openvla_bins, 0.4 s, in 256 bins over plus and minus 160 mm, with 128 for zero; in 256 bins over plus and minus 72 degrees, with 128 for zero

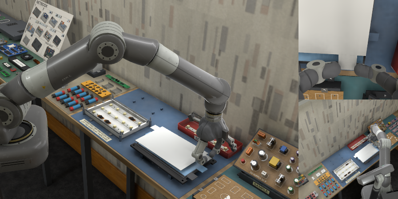R 216 216 1348, -2 87 49, 73 -32 60, 20, tips 0 -24 158, 30 117 164, 0 20 160, -30 115 164. Base. Camera 899, 3 -86 -50

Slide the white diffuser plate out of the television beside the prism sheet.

146 138 122 130 127 129 10 128 128 128 128 131 125 128 128 128 128 128 129 128 128 128
